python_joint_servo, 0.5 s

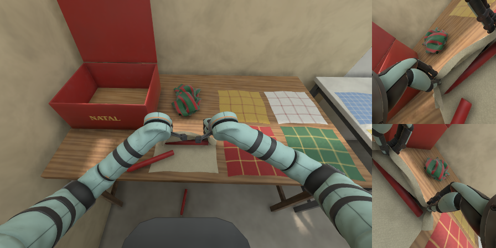R joints 42 33 -47 110 52 -101 86, 482 -87 875, 0 0 -100, 99 15 0, 0, tips 12 34 106, 19 42 106, 2 40 105. L joints 35 18 -37 107 43 -114 86, 482 71 874, 0 0 -100, -100 -1 0, 0, tips 15 -38 103, 20 -46 105, 4 -42 103. Torso joints 273. Base. Head 0 46. Camera 122 0 1395, 63 0 -78, 0 -100 0
right.servo_j([0.737, 0.577, -0.815, 1.926, 0.902, -1.760, 1.495])
right.gripper.move(0.000)
right.move_thumb(0.012, 0.034, 0.106)
right.move_index(0.019, 0.042, 0.106)
right.move_middle(0.002, 0.040, 0.105)
left.servo_j([0.615, 0.318, -0.641, 1.876, 0.751, -1.982, 1.505])
left.gripper.move(0.000)
left.move_thumb(0.015, -0.038, 0.103)
left.move_index(0.020, -0.046, 0.105)
left.move_middle(0.004, -0.042, 0.103)
torso.move(0.273)
base.move(0.000, 0.000, 0.000)
head.move(0.001, 0.799)

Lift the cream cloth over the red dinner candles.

right.servo_j([0.786, 0.576, -0.811, 1.791, 0.890, -1.612, 1.357])
right.move_thumb(0.016, 0.066, 0.091)
right.move_index(0.015, 0.022, 0.096)
right.move_middle(0.005, 0.031, 0.100)
left.servo_j([0.699, 0.349, -0.648, 1.739, 0.759, -1.837, 1.423])
left.move_thumb(0.016, -0.058, 0.092)
left.move_index(0.016, -0.030, 0.097)
left.move_middle(0.004, -0.038, 0.101)
